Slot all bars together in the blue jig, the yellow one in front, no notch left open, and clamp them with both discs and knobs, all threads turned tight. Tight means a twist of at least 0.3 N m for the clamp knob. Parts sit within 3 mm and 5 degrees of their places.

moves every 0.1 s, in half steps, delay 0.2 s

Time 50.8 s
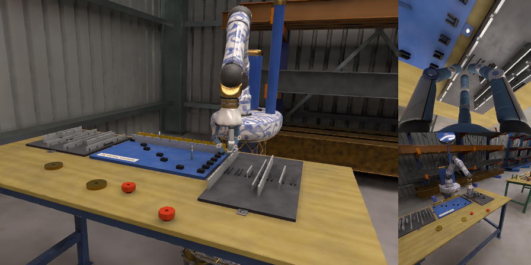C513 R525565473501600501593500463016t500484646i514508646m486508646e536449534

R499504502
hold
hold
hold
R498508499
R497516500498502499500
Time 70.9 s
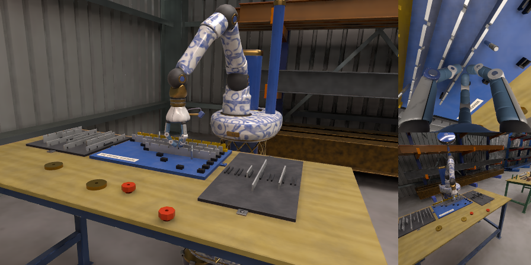C513 R480568508502600501460502408012t500485647i511507645m489508646e523446541

R500470500
R500480500m499500500
R500490500i501500500
hold
hold
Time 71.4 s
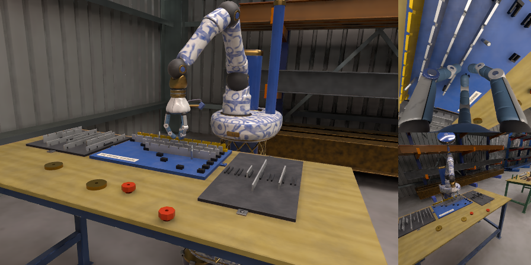C513 R480560508502600501460502408016t500484646i514508647m486508647e525442545

hold
B500495500
B501486500
B502476501
B503467501
B503459502
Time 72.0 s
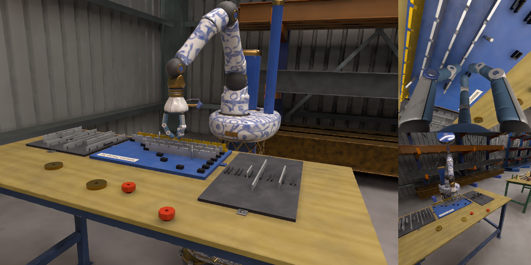C513 R477560509502600501460502408017t500484646i514508647m486508646e523442546

B504452502
B504447502
B505444502
B505442502
B505442502
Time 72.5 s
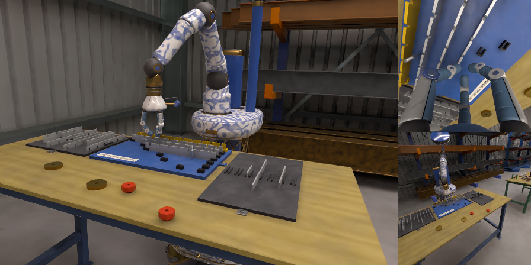C513 R451560517502600501461502408017t500484646i514508647m486508646e496442555

B504444501
B504448501
B504453502
B503459502
B502467501
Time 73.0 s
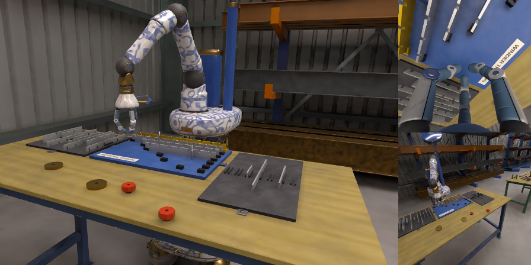C513 R425560526502600501461502408017t500484646i514508646m486508646e472442563

B502476500
B502486501
hold
hold
hold
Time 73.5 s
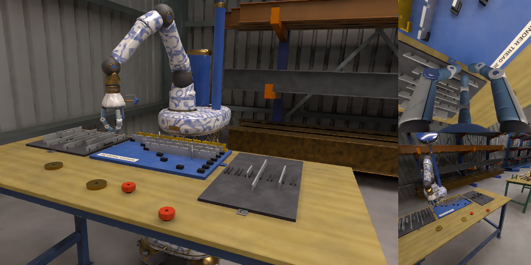C513 R412560529502600501462502408017t500484646i514508646m486508646e457442567

hold
R496490502500496500500
R492480504500488500500
R475476514500478500500
R455476524500470500500
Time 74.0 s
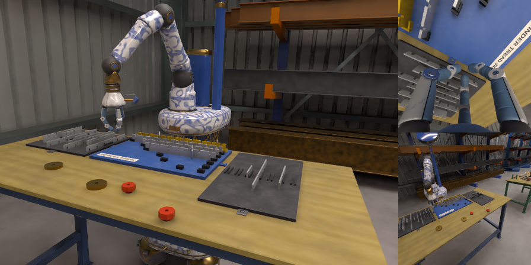C513 R412558530502600501466502406017t500484646i514508646m486508646e457441568

R432484537500458500500
R416494545497448500500
R402502551497440500500
R395504556499436502500
R395506556502436501500
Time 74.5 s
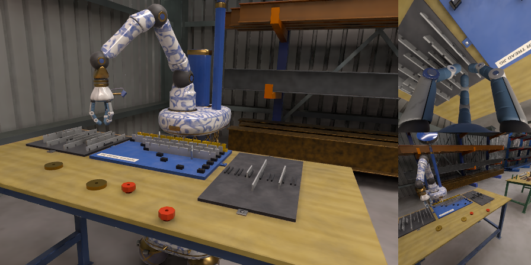C513 R395555538502600500501500400017t500484646i514508647m486508646e449441573

R394506555499436502500
R392506557499434502500
R392506557499434502500
R395508554499436502500
R398510553500438503500e437548528
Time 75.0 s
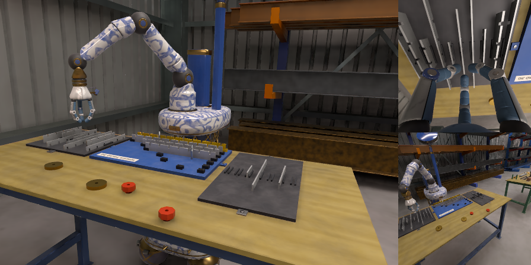C513 R366556553502600500559499419017t500484646i514508647m486508646e430448580

R411516548500444503500e445548524
R428522539499452502500e450548523
R451530526499468502500
R470534513500484503500
R488526503500494503500
